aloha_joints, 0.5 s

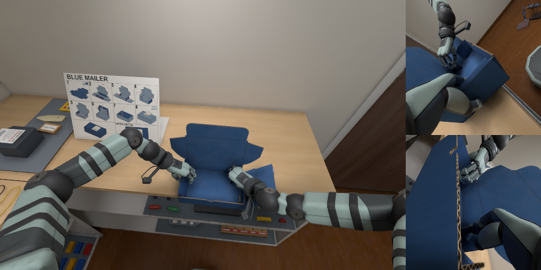R joints 76 43 57 112 -17 38 -123, 494 -73 856, 48 2 -88, 57 75 33, 0, tips 10 35 103, 17 43 106, 4 45 105, -10 48 102. L joints 59 41 111 85 64 -8 -141, 467 123 846, -1 -3 -100, -4 100 -3, 20, tips 13 -32 103, 17 -64 105, 4 -65 104, -11 -65 102. Torso joints 780. Base. Head 6 49. Camera 129 10 1511, 66 7 -75, 11 -99 0
[1.036, 0.712, 1.943, 1.481, 1.108, -0.138, -2.464, 0.25, 0.013, -0.032, 0.103, 0.017, -0.064, 0.105, 0.004, -0.065, 0.104, -0.011, -0.065, 0.102, 1.323, 0.752, 0.996, 1.959, -0.301, 0.658, -2.145, 0.00, 0.010, 0.035, 0.103, 0.017, 0.043, 0.106, 0.004, 0.045, 0.105, -0.010, 0.048, 0.102, 0.780, 0.000, 0.000, 0.000, 0.105, 0.847]

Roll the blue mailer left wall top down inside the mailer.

[1.042, 0.707, 1.945, 1.483, 1.108, -0.142, -2.459, 0.06, 0.016, -0.058, 0.090, 0.017, -0.050, 0.102, 0.004, -0.062, 0.103, -0.011, -0.062, 0.102, 1.308, 0.743, 0.988, 1.936, -0.310, 0.638, -2.150, 0.00, 0.015, 0.058, 0.091, 0.016, 0.026, 0.098, 0.004, 0.038, 0.102, -0.010, 0.043, 0.101, 0.779, 0.000, 0.000, 0.000, 0.105, 0.847]
